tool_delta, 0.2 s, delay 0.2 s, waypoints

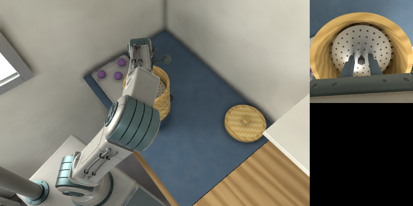R -76 811 553, 1 100 1, 33 1 -94, 32. Camera 1042, -5 86 51, 100 5 0

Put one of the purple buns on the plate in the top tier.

R499492456500500499500
